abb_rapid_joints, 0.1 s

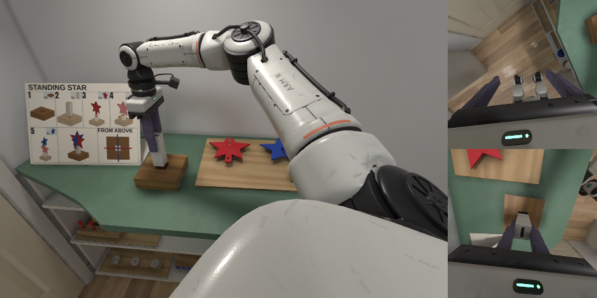R joints -63 137 48 57 119 -82 -19, 568 -430 134, 0 1 -100, -40 92 0, 36. L joints 119 12 -88 77 117 -104 69, 440 25 302, 0 0 -100, 0 -100 0, 128. Torso joints 343. Base. Head -60 35. Camera 114 -76 489, 41 -71 -57, -86 -50 0
T_ROB_R: MoveAbsJ [-63.4,137.4,48.0,56.6,119.3,-82.5,-18.5], vmax, fine, tool0;
T_ROB_R: g_MoveTo 35.7;
T_ROB_L: MoveAbsJ [119.4,12.1,-87.8,76.7,116.7,-104.1,68.5], vmax, fine, tool0;
T_ROB_L: g_MoveTo 128.0;
Set_torso [342.8];
Set_base [0.0,0.0,0.0];
Set_head [-59.9,35.0];

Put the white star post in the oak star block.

T_ROB_R: MoveAbsJ [-63.3,137.2,48.0,56.9,119.2,-82.4,-18.4], vmax, fine, tool0;
T_ROB_R: g_MoveTo 0.0;
Set_head [-59.7,35.0];
